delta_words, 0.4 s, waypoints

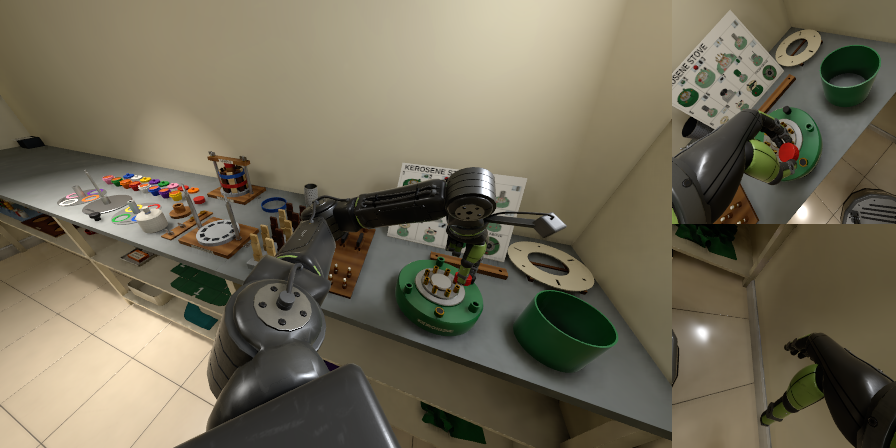R 317 926 -304, -1 97 -22, 88 12 46, 96, tips 15 -12 123, 21 106 124, 4 106 125, -13 107 122, -28 104 102. L 279 368 335, -3 98 -21, -66 -18 -73, 24, tips 15 -27 124, 24 -65 125, 6 -66 125, -10 -43 56, -22 -42 51. Base. Head 66 35. Camera 1437, 0 57 82, 100 0 0

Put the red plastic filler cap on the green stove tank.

R up 1 tipaway 0t500500500i500500500r500500500 L left 15 down 75 near 5 tipaway 12 ccw 8 tipright 1 close 14t502478493i498510497m500511496r500500500l501501501 B501500500
